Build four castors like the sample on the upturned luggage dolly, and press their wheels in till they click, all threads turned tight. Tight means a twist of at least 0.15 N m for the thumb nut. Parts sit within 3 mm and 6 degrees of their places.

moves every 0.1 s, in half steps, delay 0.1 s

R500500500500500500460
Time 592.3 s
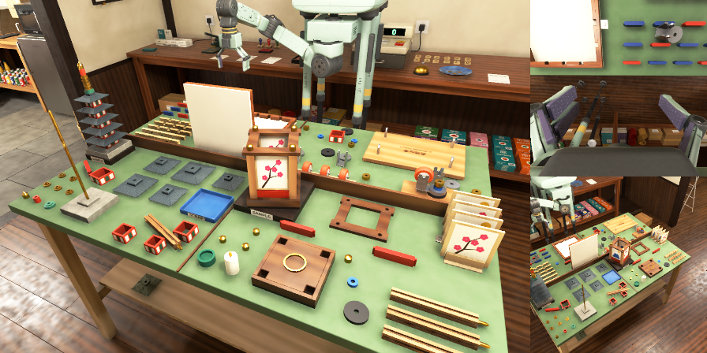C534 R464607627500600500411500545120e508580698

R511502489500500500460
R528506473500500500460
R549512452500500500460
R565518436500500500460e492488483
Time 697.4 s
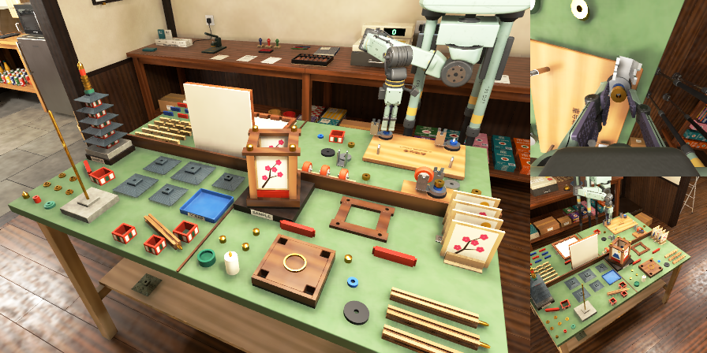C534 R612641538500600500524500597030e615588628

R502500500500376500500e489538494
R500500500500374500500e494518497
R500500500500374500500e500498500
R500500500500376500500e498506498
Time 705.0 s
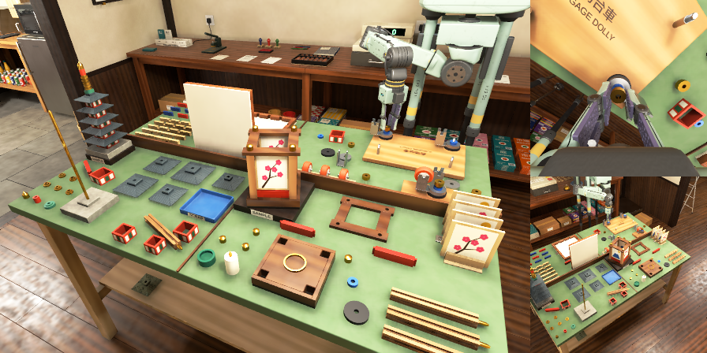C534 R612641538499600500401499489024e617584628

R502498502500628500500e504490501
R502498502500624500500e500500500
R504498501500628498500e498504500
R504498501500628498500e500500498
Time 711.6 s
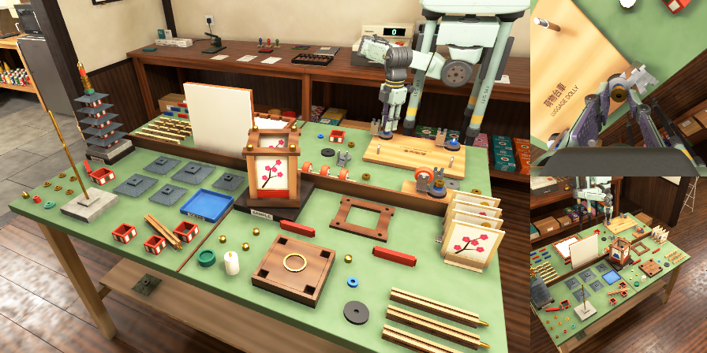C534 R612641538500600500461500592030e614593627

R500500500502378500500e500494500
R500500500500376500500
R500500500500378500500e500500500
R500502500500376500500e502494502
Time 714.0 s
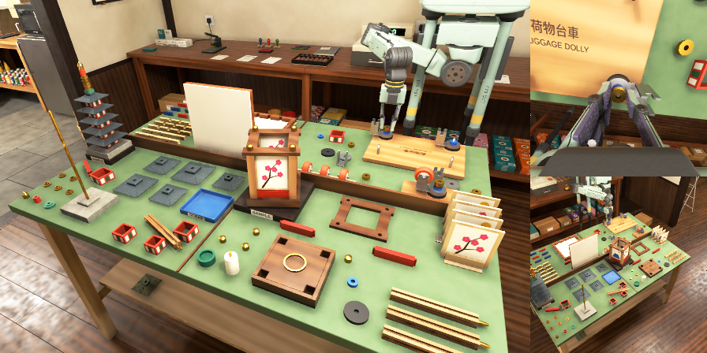C534 R612642538500600500410500543023e617582628

R502498500500614500500
R502498500500618500500e496508499
R502498500500616500500
R502498498500618500500e500500500
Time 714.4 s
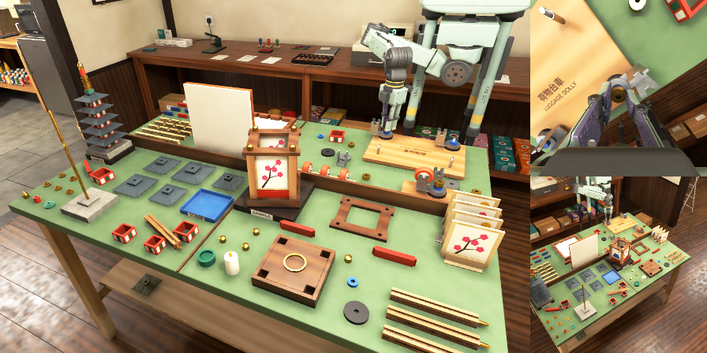C534 R612642538500600500469500595023e617582628

R502498498498620500500e502498500
R500498498498616500500e500504502
R498498500498590500500e496514501
R498500500500564500500
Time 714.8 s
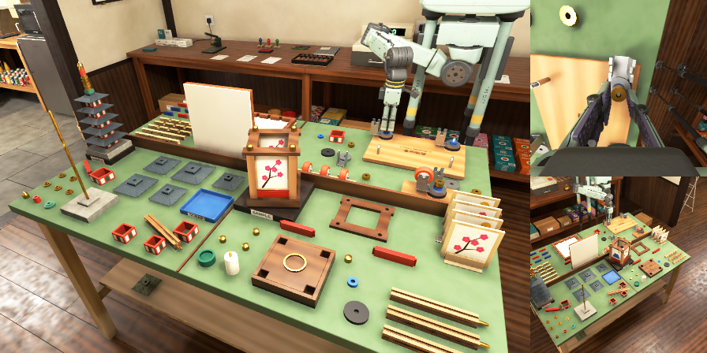C534 R612641538500600500547500588024e618582628

R500500498500530500500
R500500498500512500500
hold
hold
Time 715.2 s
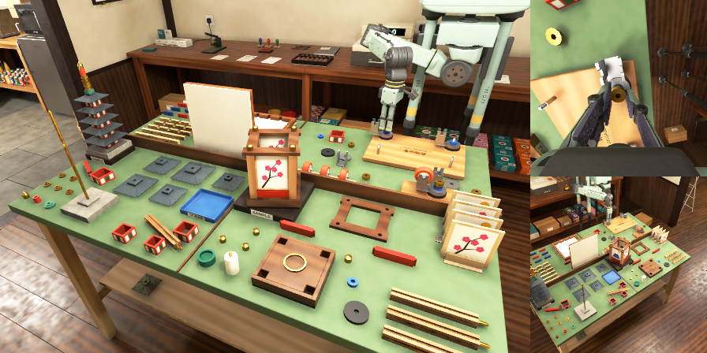C534 R612641538500600500563500577023e617583628

hold
R500500498500500500539
hold
hold
hold
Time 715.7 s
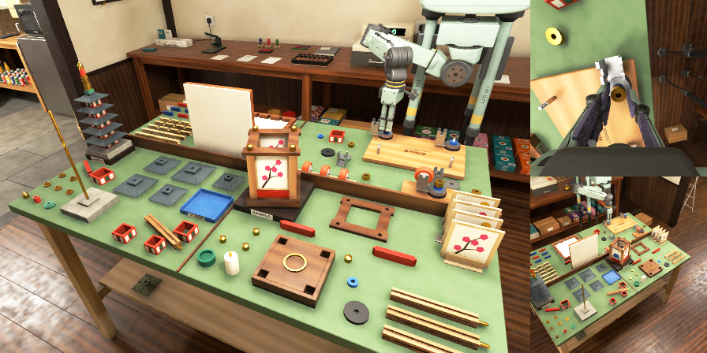C534 R612641538500600500563500577031e617583628

hold
hold
hold
hold
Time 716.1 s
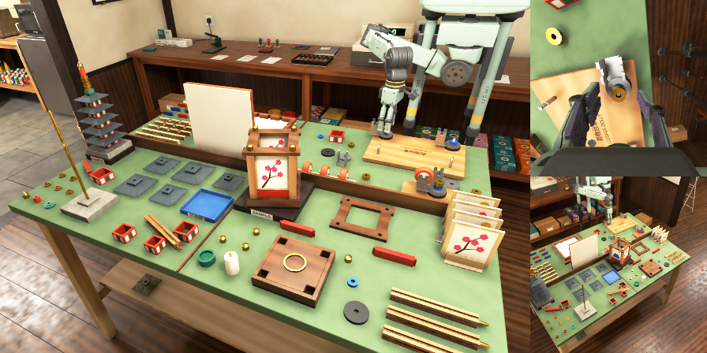C534 R612641538500600500563500577062e617583628

R500488500
R500468500
R496446499500498500500
R490430499500492500500
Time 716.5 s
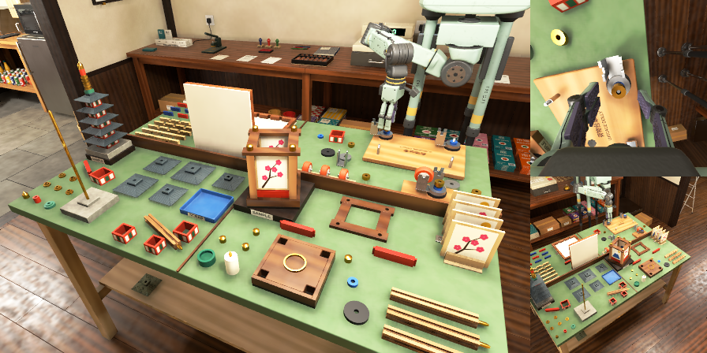C534 R612637538500600500563500577062e617582628

R473436494500478500500
R449460489500458500500
R429486485500440500500e479522473
R416498483500430500500e476528467
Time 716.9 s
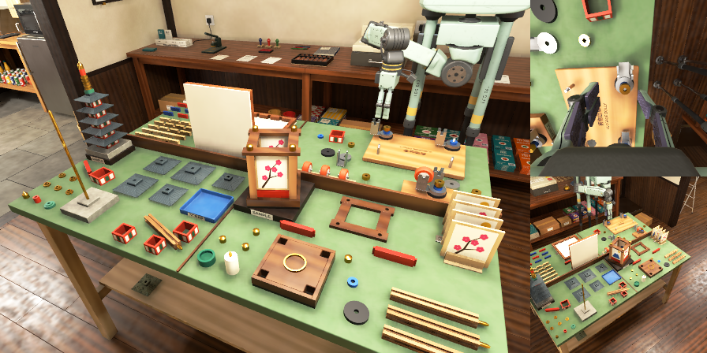C534 R607627537500600500550500586062e617580625

R412508480500424500500e475532462
R410520480500422500500e475538460
R416534483500428502500e478538465
R427546484500440502500e482538471
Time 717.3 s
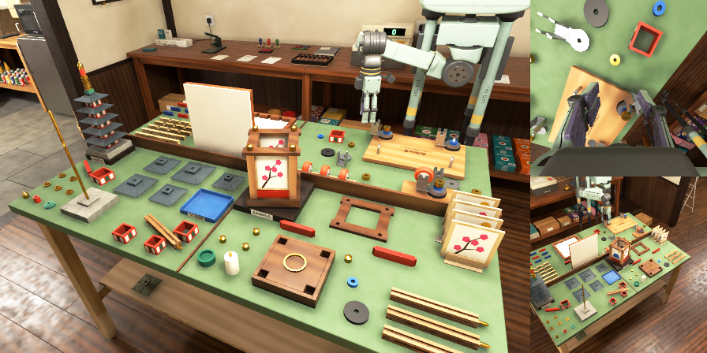C534 R586629532501600500493500600062e612587617

R449552489500456502500e486534482
R473550494500476502500
R490536499500490502500
hold
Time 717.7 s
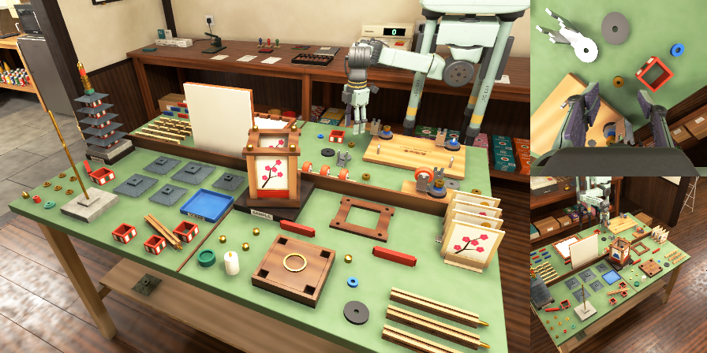C534 R577638530501600500467500594062e609594613

hold
R500500500
hold
hold
R500520500500502500474
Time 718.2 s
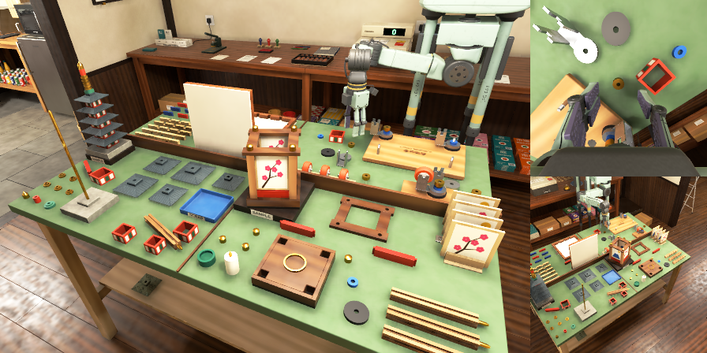C534 R577639530500600500466500594062e609595613

R502542498
R502556498
R502556498500500502500e499524508
R500546500e499518506
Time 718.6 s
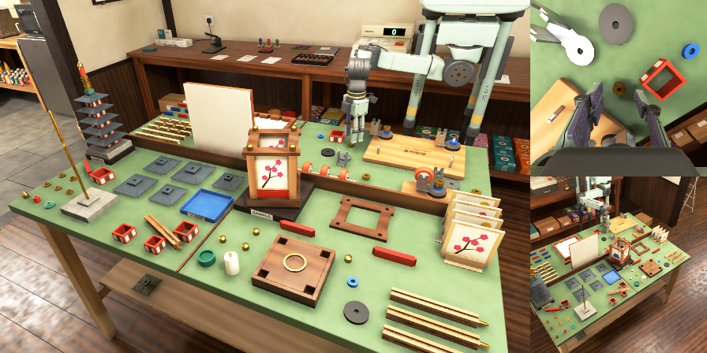C534 R577648530500600500467500594046e608599614

R500530500e499512504
R500516502
hold
R500500500
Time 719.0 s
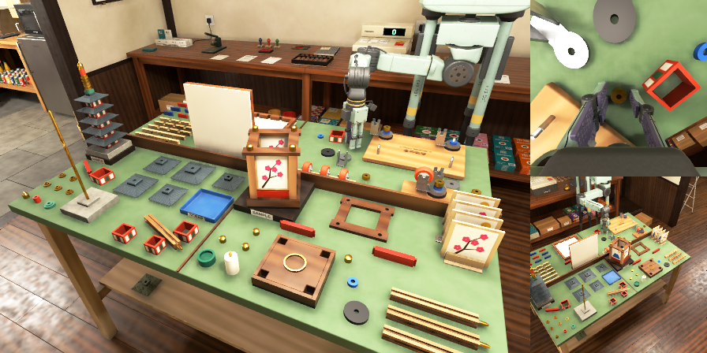C534 R577654530500600500467500594036e608602615

hold
R500500498500500500481
hold
R500500500
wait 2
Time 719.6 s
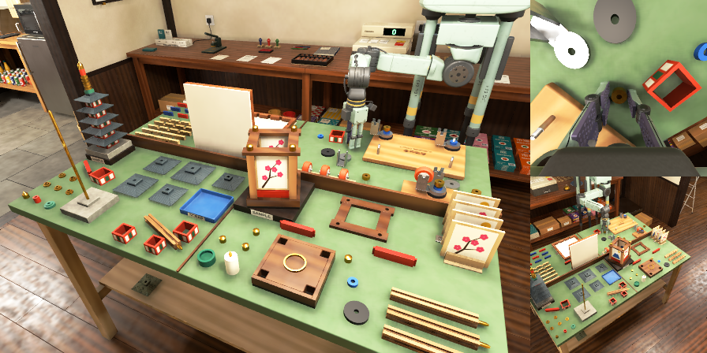C534 R577654530500600500467500594025e608602615

hold
hold
hold
R500496500500500500490
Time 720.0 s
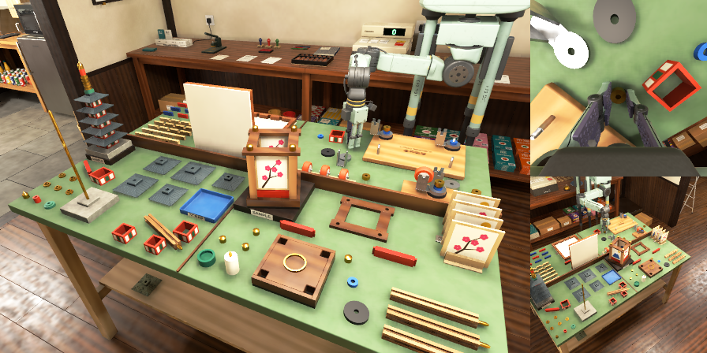C534 R577654530500600500467500594023e608602615

R500478500
R500454500
R500424500
R502406498500498500500e506450489
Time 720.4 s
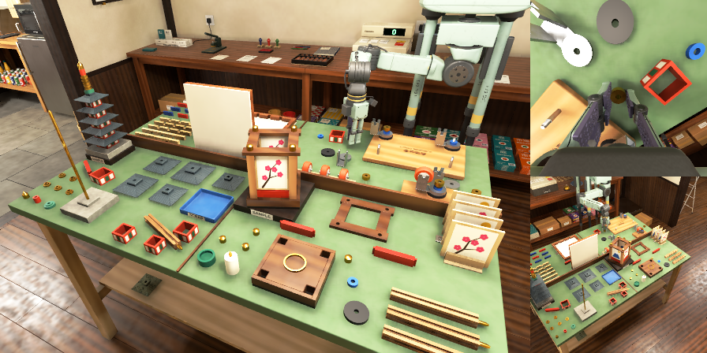C534 R577647530500600500467500594023e608600614

R513414490500486498500e506452485
R531432478500472498500e508448483
R553460465500452500500e507454481
R573480455500434500500e501472474
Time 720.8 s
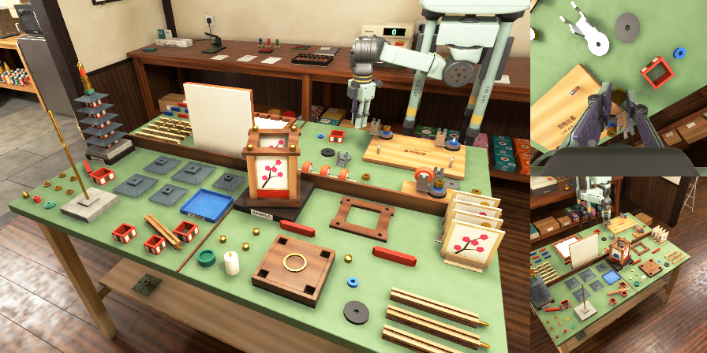C534 R582631527500600500455500589023e609591612

R583490453500426500500e496496471
R585492455500424500500e494504471
R586492461500422500500e494504471
R588492463500422498500e492508467
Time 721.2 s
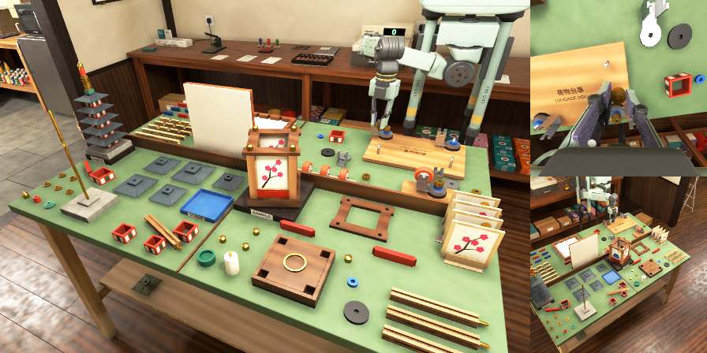C534 R599629518499600500416499554023e609587606

R587492469500424498500e500490472
R588492473500424498500e505474474
R592490478500422500500e504480472
R593490482500422500500e496502467
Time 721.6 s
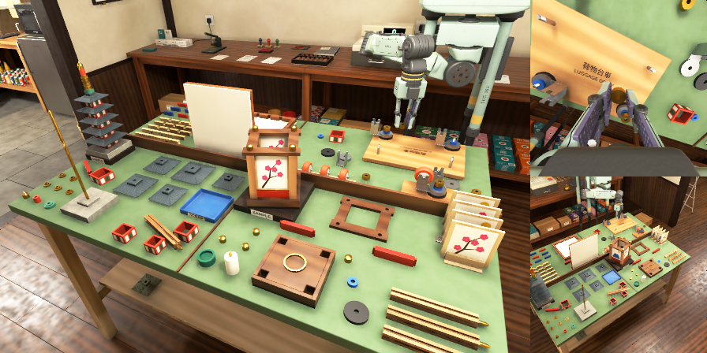C534 R617627512500600500400500500023e609585600

R593492486500424498500e495510465
R592492490500424498500e495512461
R594492494500422498500e499502462
R593492500500424500500e506480471
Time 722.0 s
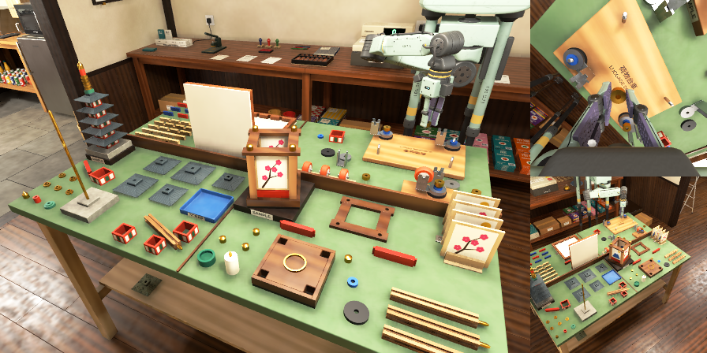C534 R637625509500600500415500447023e608586593

R594496504500424500500e508478471
R596498509500424498500e505494460
R587506512500432498500e500514458
R573514512500442498500e497520461
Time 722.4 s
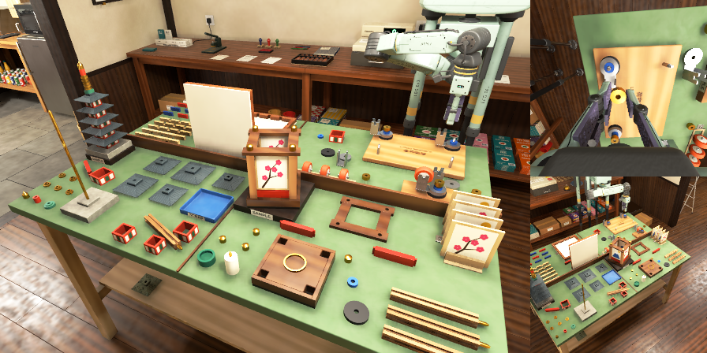C534 R654624510499600500449500414023e609583586

R545526508500464498500e497520475
R522532503500484498500
R504522501
R500508500500500500500
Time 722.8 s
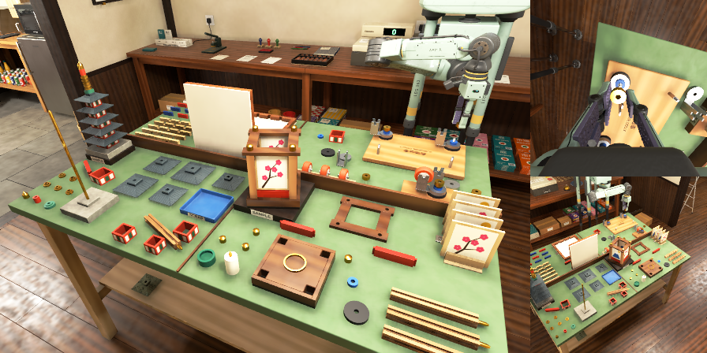C534 R665630511500600500476500403023e609587580

hold
hold
hold
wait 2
R494514497500502500500
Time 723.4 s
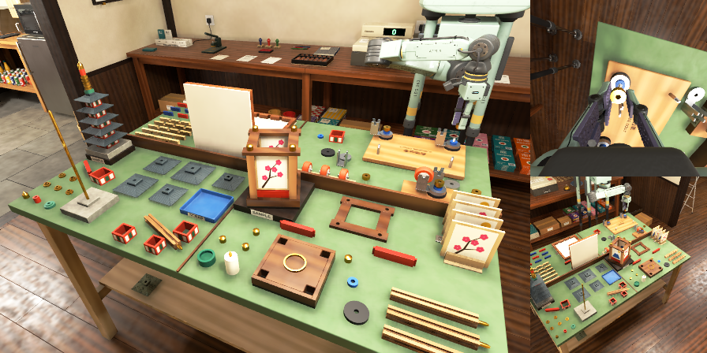C534 R665630512500600500476500403023e609587580

R489530494500504500500
R490536497
R496530499500502500500
R500524500
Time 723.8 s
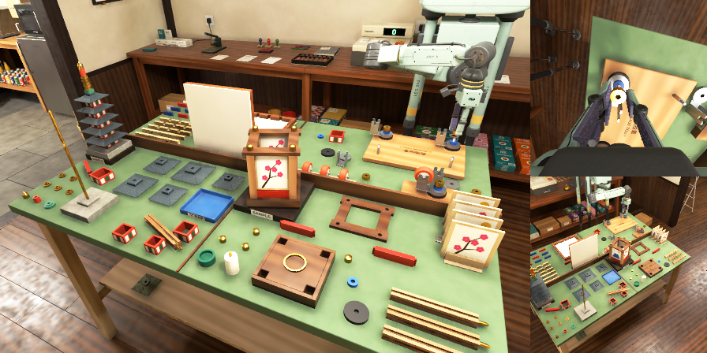C534 R663636511500600500475500403023e608590580

R500520500
R500520500
R500518500e500502502
hold
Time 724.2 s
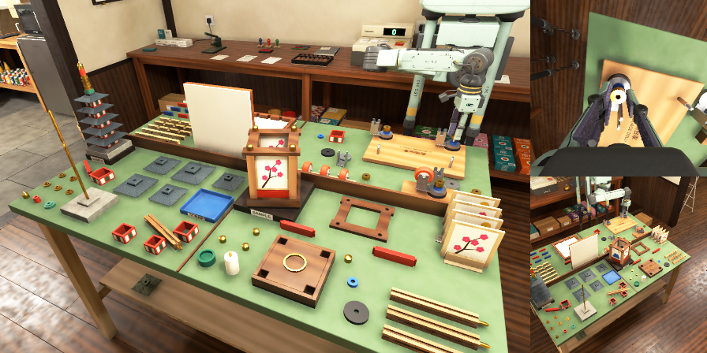C534 R663640511500600500474500403023e607593580

hold
hold
R500500500500548500500
R500500500500596500500e506464513
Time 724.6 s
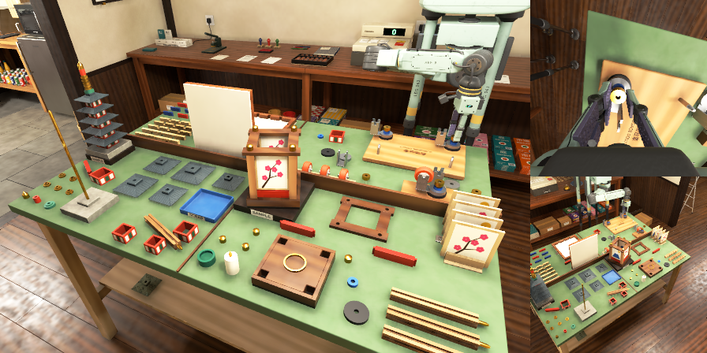C534 R663641511500600500474500403023e607592581

R500500500500620500500e512448516
R500500500500622500500
R500500500500622500500
R500500502500620500500e505482507
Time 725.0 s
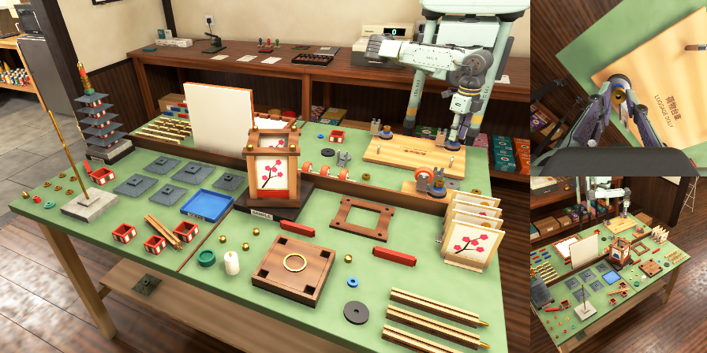C534 R663641511500600500409500458023e609584583

R502500502500620500500e498506500
R502500502500620500500e500502500
R502500502500620500500e500502500
R502500502500620500500e502496502
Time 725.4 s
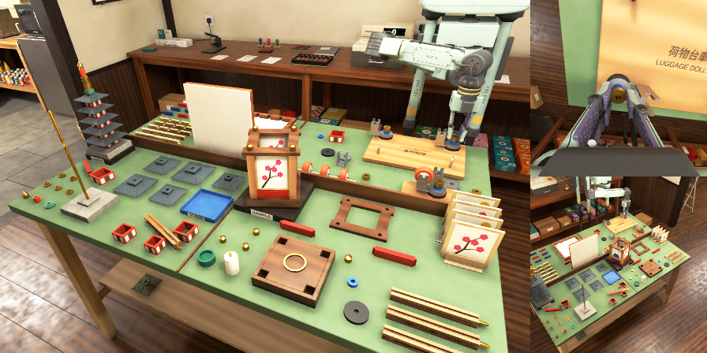C534 R663641511500600500409500542023e610582584

R502500502500620500500e498506498
R504500503500620500500
R504500501500622500500e498504498
R504500501500620500500
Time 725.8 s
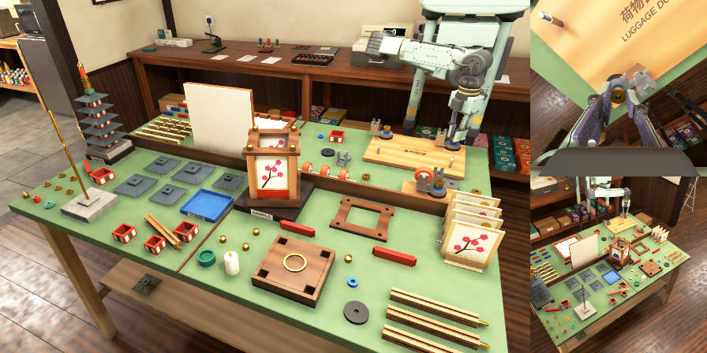C534 R663641511500600500463500593023e610581585

R504500501500620498500
R504500501500614498500e511468510
R504500501500576500500
hold
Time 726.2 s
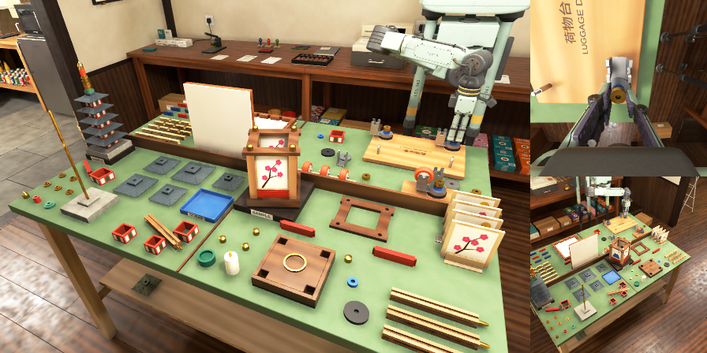C534 R663641511500600500552500585023e612577586

hold
hold
R502500500500450498510
R502500498500402498506
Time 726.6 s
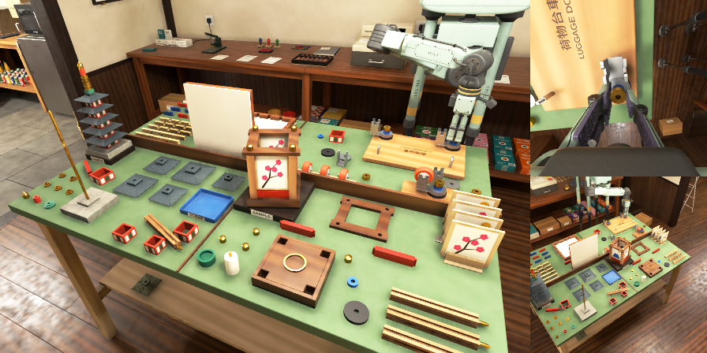C534 R663641511499600500554500584023e612576586

R502500498500380500500
R500500500500380500500
R500500500500378500500e485550488
R500500500500378500500
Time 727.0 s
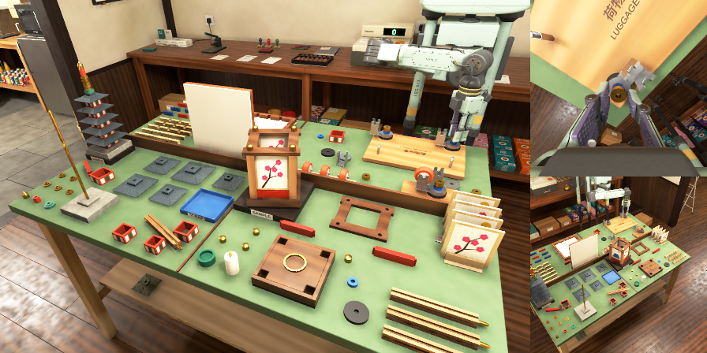C534 R663641511500600500473500596029e608587583

R500500498500380500500
R500502498500378500500e497520492
R500502500500378500500e500502498
R500498502500378502500e502490502
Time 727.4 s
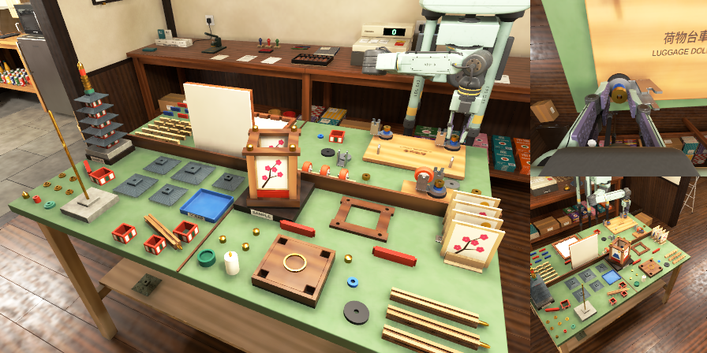C534 R663641511500600500409500542029e607596580

R500500500500380500500e500498500
R500500500500380500500e500502498
R500500500500378500500e500500500
R500500500500378500500e499512496
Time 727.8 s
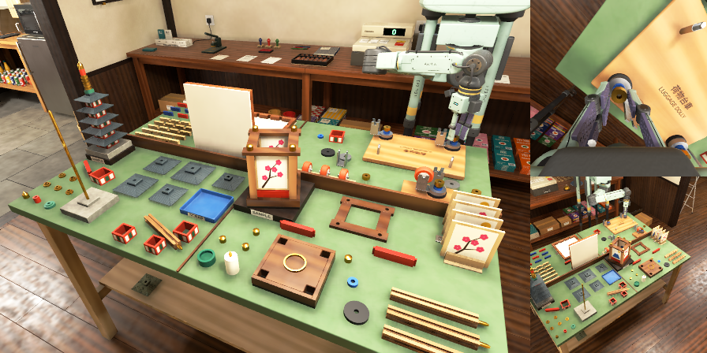C534 R663641511500600500410500457029e607595580

R500500500500380500500e502496498
R500500500500386500500e500500500
R500500500500426500500
R500500500500472500500
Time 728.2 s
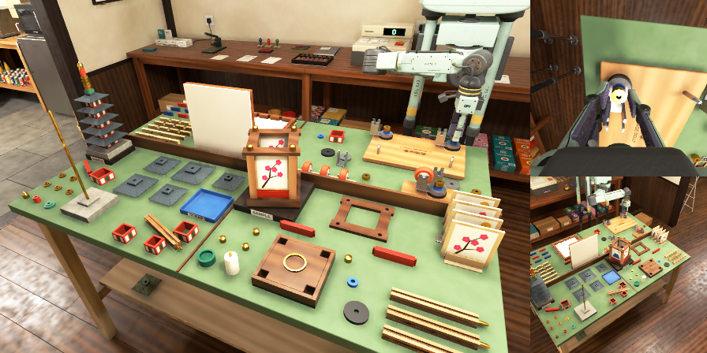C534 R663641511500600500469500405029e607595580

hold
R500500500
R500500500500508500491
R500500500500548500500
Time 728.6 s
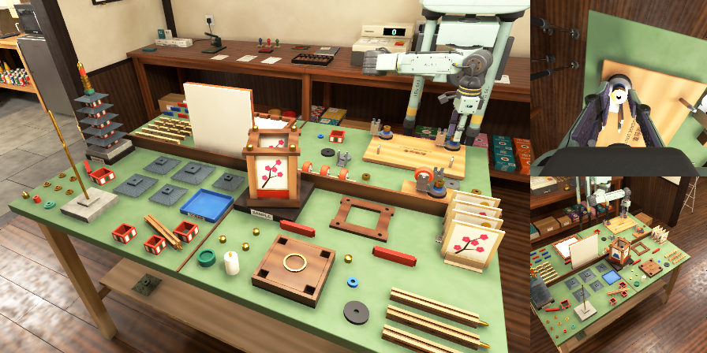C534 R663641511500600500474500403029e607596580

R500500500500594500500e506462513
R500500500500616500500
R500500500500622500500e510450517
R500500500500620500500e512448518
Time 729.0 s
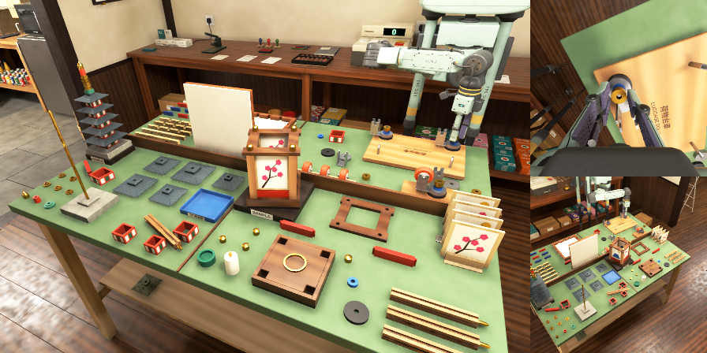C534 R663641511500600500428500431028e608590581

R502500502500620500500
R502500502500622500500e505480509
R502500502500622498495e501494504
R502500502500618498500e500502500
